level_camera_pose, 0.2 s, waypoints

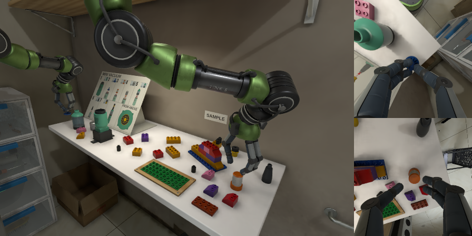R 189 297 472, 0 100 0, 53 0 -85, 40, tips 0 -29 145, 12 28 147, -12 28 147. L -585 293 958, 1 100 0, -100 1 2, 1, tips 0 9 145, 12 -9 147, -12 -8 146. Base. Camera 380, 1 32 95, 100 -3 0
R547574368500600500553500415040t500500500i500500500m500500500 L354573489501600500400501502001t500500500i500500500m500500500 B500500500

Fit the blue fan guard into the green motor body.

L362562483500600500402500519000t500495498i500505499m500503499
